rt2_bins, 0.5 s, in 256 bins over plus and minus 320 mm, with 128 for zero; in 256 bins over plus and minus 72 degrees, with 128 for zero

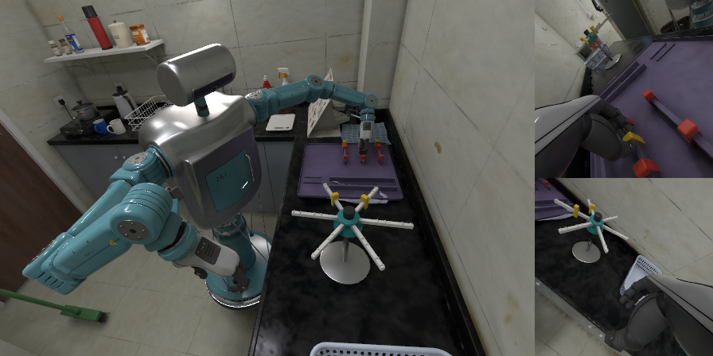R 489 -309 312, -24 -9 -97, 84 47 -26, 52, tips 15 14 124, 21 80 125, 4 80 125. L 387 614 53, 1 -1 -100, -50 87 -1, 12, tips 15 -33 124, 24 -60 126, 6 -60 126. Base. Camera 782 -398 766, -58 53 -62, 75 65 -14

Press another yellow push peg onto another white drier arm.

0 128 128 128 128 128 128 117 128 128 128 128 128 128 128 128 128 128 128 128 128 128 128 255 128 125 127 128 129 128 128 129 127 128 128 128
